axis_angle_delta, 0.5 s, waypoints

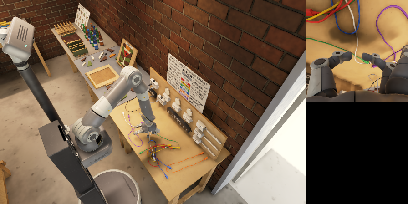R 512 55 897, 12 13 -98, -73 68 0, 24, tips 0 -25 158, 30 125 157, 0 23 160, -30 125 157. Base. Camera 19 -713 2280, 38 56 -74, 83 -56 0

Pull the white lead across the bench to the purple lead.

position: -0.4 0.0 -5.3; rotation: 0.01 0.83 0.56 0.2; gripper: 2.4; thumb: 0.0 0.0 0.0; index: 0.0 0.0 0.0; middle: 0.0 0.0 0.0; ring: 0.0 -0.1 0.0
base: 0.0 0.0 0.0
